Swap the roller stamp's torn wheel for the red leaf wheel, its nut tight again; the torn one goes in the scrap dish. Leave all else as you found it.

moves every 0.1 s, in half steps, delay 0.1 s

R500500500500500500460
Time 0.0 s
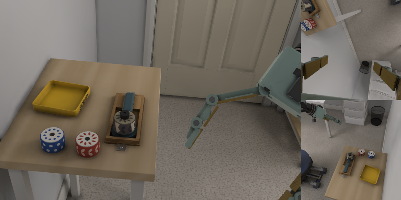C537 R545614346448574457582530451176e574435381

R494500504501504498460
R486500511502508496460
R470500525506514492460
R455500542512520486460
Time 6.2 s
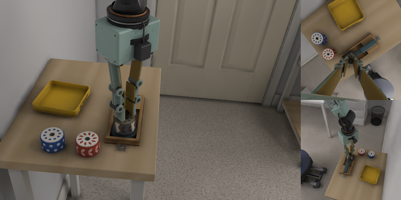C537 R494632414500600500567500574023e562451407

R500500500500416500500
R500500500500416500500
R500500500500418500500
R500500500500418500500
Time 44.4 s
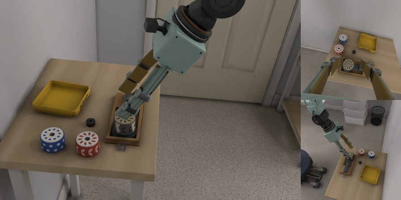C537 R496624415445583506502494600085e571439407

R524502492494510517500
R511500496496504509500
R503502499
hold
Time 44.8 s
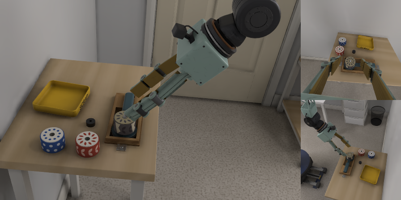C537 R502624413434575506510500600085e568443407

hold
hold
hold
hold
R497512501
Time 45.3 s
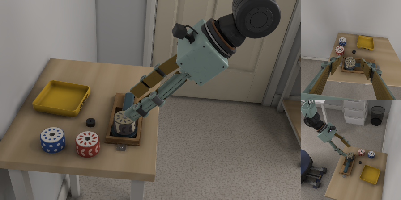C537 R502624413434575506509500600085e568443407

R493526501
R487548500
R484560501
R481556502
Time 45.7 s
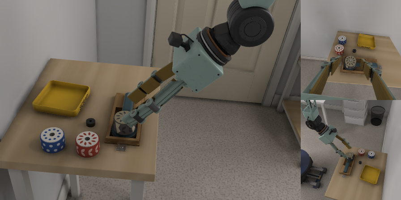C537 R500631413434575506509500600085e564448408

R481540502
R487522500
R491514500
R495506502
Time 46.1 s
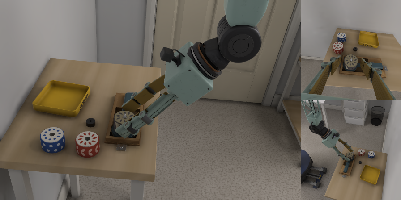C537 R496639414434575506509500600085e558457408

hold
hold
R500498500500500500463
hold
R500500500
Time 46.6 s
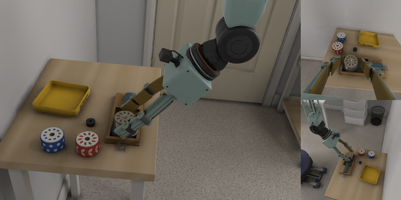C537 R496639414434575506509500600085e558458408

hold
hold
hold
hold
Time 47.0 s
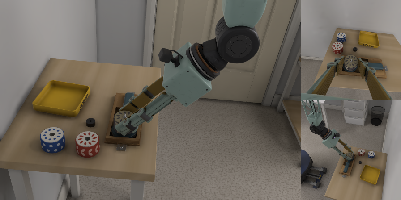C537 R496639414434575506509500600057e558458408

hold
R500486500
R500472500
R501458498
R500452500
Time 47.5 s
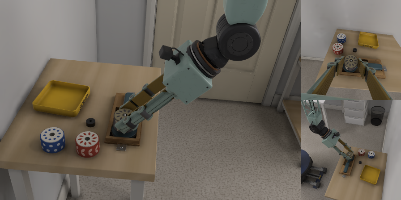C537 R496636414434575506509500600057e560455408

R500442500
R496440503
R474454516500502500500
R447474534500504500500
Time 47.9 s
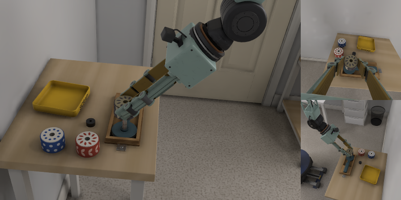C537 R496625414434575506509500600057e566445407

R423494549500506500500
R412504557500506500500
R406508561501506503500
R406510561501506503500
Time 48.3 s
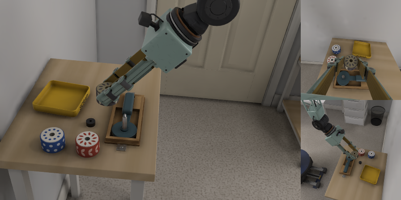C537 R481623423435576508513500599057e567445412

R406508561501506503500
R406510559501506503500
R410508556503506504500
R420508550
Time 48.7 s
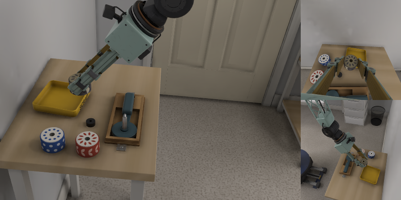C537 R462625435436576510517500599057e563452418

R440506535503504504500
R462504524
R484500510500502504500
hold
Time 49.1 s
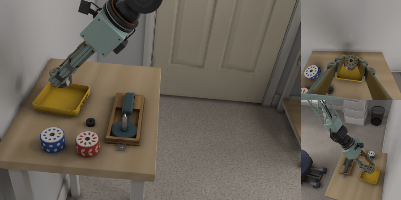C537 R449626443436576513519500598057e559459422

hold
hold
R499516502
R499530502
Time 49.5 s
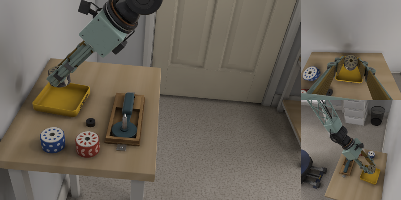C537 R448626444435575513519500598057e559459422

R499554502
R500568500
R500564500
R500548500
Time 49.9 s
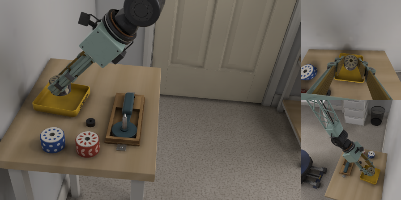C537 R448636444435575513519500598057e555467423

R502526501
R500514500500500500517
R500506500
hold
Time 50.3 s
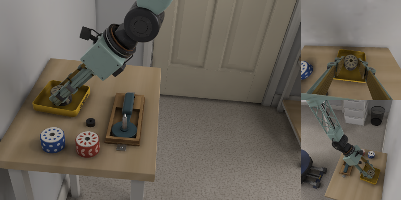C537 R448643444435575513519500598058e552473423

hold
hold
hold
hold
R503484499
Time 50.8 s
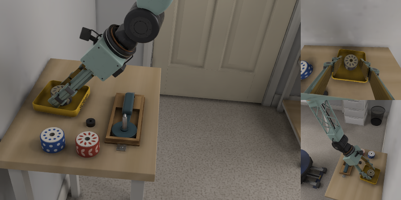C537 R448643444435575513519500598074e552473423

R505468498
R510442498
R514432494501500498511
R524436474501498498500
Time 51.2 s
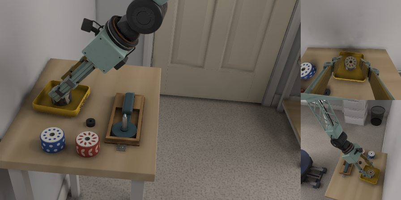C537 R449635444435575513519500598074e555468423

R536454449499496497500
R548474425499492497500
R556484409499490497500
R557494403499490497500
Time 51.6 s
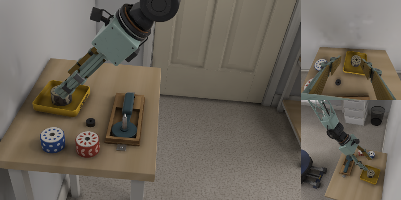C537 R458626432435575510515500599085e560456417

R557500403499490497500
R557506403499488497500
R558512404499488497500
R554516408499488497500
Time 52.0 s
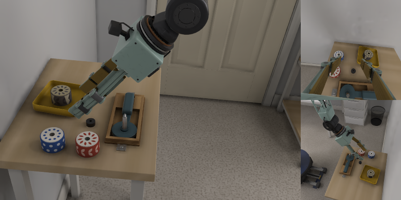C537 R470626413435576506508499600085e563450406

R547516418499488497500
R534512439
R523508462498494499500
R511504483
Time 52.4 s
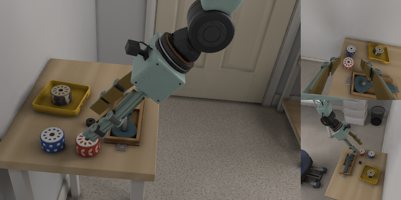C537 R479629398435576503503499600085e562450396

R503502495
hold
hold
hold
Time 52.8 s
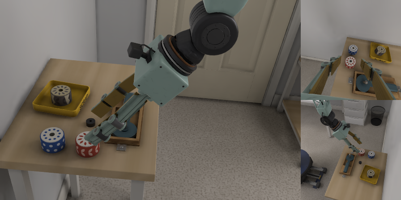C537 R480629396435576501501499600085e562450395

hold
hold
R497512501
R493526501
R488548501
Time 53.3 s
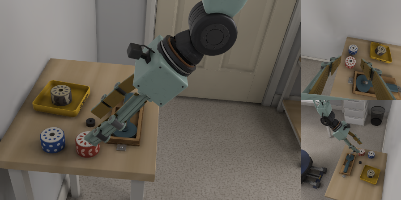C537 R479630397435576501501500600085e562450395

R486560502
R481556502
R481540502
R487522500
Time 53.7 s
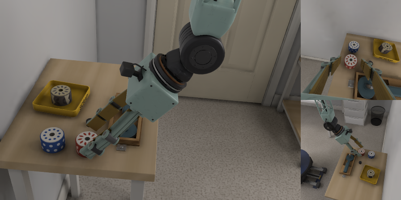C537 R476641397435576501501500600085e556460396

R491512500
R496506500
hold
hold
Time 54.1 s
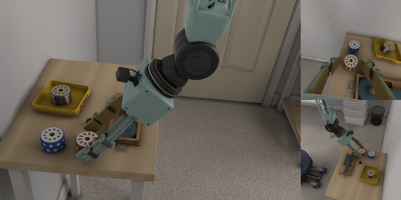C537 R474644397435576501501500600085e554464396

hold
R500500500500500500463
hold
hold
hold
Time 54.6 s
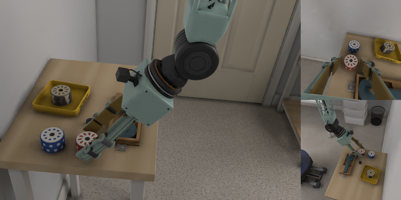C537 R474644397435576501501500600074e554464396

hold
hold
hold
hold
R500482500
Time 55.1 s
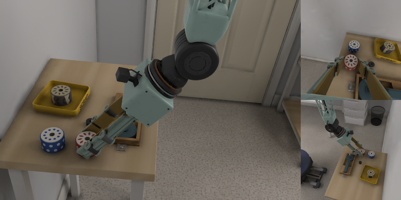C537 R474644397435576501501500600057e554464396

R500462500
R500434500
R502416501
R513418509
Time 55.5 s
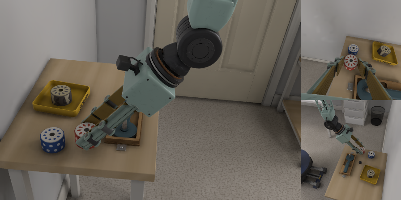C537 R474635397435576501501500600057e557458396

R528436520498502499500
R546468538498506499500
R564492551500508500500
R573504556502508501500
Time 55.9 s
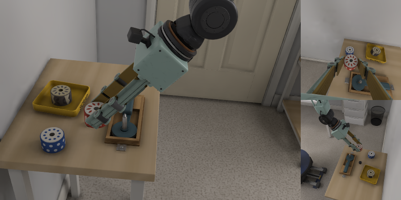C537 R481623402436577502504500600057e566445399

R571508555500508500500
R557508543501508498500
R537506529
R516504512
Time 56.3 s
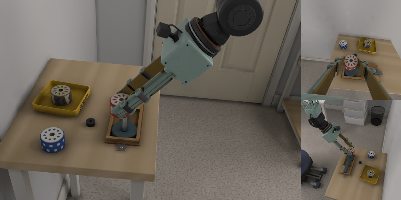C537 R495624413435576505509501600057e567444406

R505502504
hold
hold
R498510499
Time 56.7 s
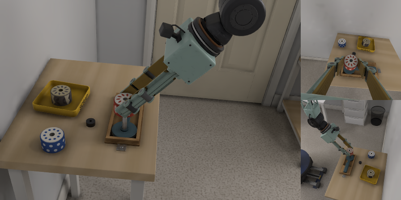C537 R496625414436576506509500600057e568443407

R497522501
R499526502
R500524500
R503528499
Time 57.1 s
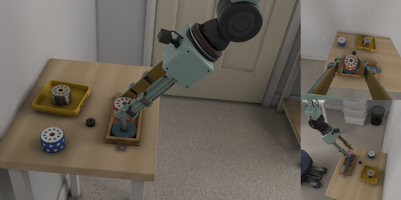C537 R496629414436576506509500600057e565447407

R500536500
R500538500
R500538500
R500532500
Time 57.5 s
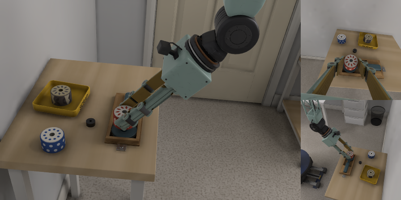C537 R496636414436577506509500600057e561453408

R500520500
hold
hold
hold
R500504500500500500517
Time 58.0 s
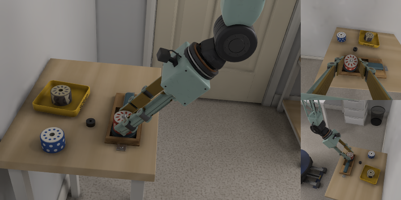C537 R496639414435576506509500600057e558457408

hold
hold
R500500500
hold
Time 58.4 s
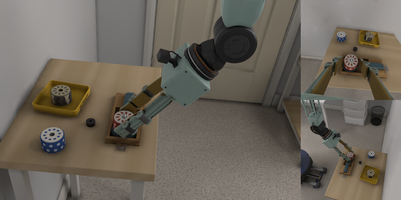C537 R496640414435576506509500600074e558458408

hold
hold
R502486501499500497500
R503470499499500493500
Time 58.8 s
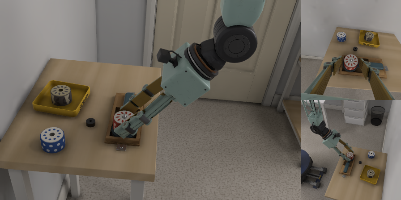C537 R496640414436576506509500600074e558458408

R507446499499500488500
R505434498499500484468
R494440504502496479500
R477460506503490475500
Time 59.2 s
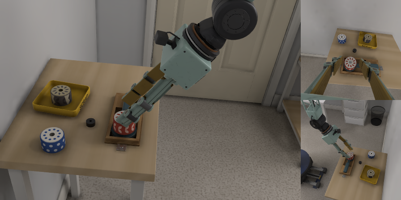C537 R497629414442581506509500600071e566446407

R461482512507484472500
R453490515508480470500
R448496515506480470500
R448498515506480470500
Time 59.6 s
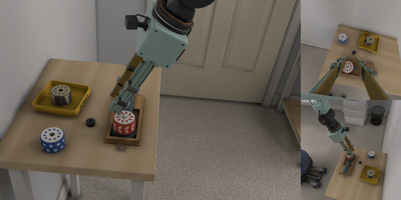C537 R488625416459591504496494600042e571439408

R450496516505478471500
R450496516502476472500
R450498516502476472500
R452502512502476472500
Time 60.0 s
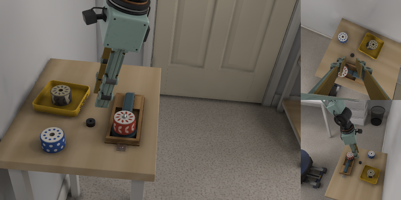C537 R478624419479598502479494597042e566445409

R462516510501476476500
R473534509499476479500
R487546503501478485500
R498542499500482491500
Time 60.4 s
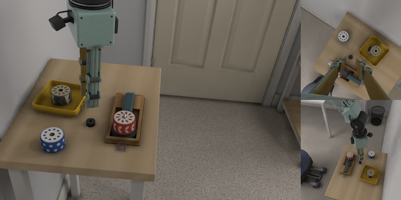C537 R470628421498600500461499592042e558459411

R501524498
R502508501
hold
hold
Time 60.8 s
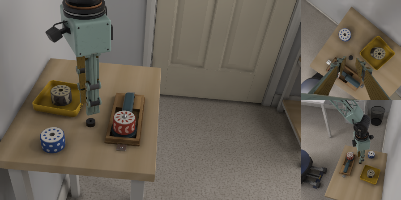C537 R470632421500600500456500590042e554466411

hold
hold
hold
R500514500500492500500
R500528500500482500500
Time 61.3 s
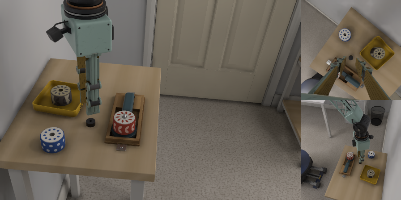C537 R470632421500600500456500590042e554465411

R500544500500474500500
R500550500500470500500
R500548500500474500500
R497542501500484500500
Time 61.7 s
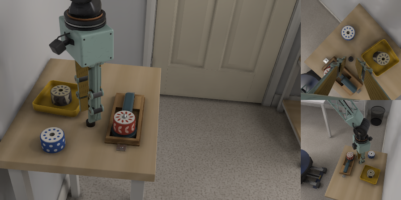C537 R470640421500600500441500581042e552471412

R497524501501492503500
R500514500
R503506499
R500502500
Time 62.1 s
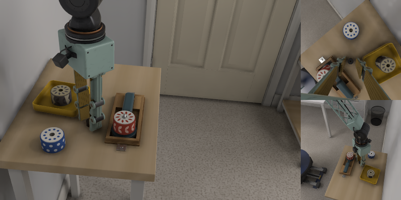C537 R470646421500600500435500576042e550475412

hold
hold
R500500500500500500470
hold
hold
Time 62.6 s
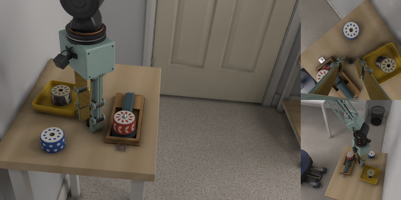C537 R470647421500600500435500576042e550475412

hold
hold
hold
hold
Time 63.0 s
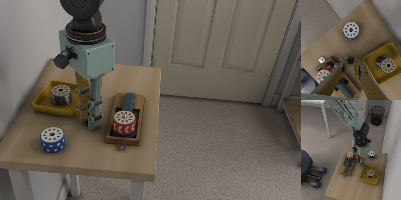C537 R470647421500600500435500576024e550475412

hold
R500484500500494500500
R500464500500486500500
R500438500500476500500
R503424499501466498500
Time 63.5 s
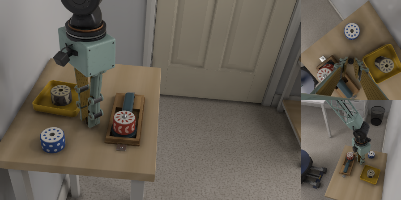C537 R470643421499600500432499573024e551472412

R508418497499462497500
R516428495499462497500
R534458490499462497500
R553482484501462498500
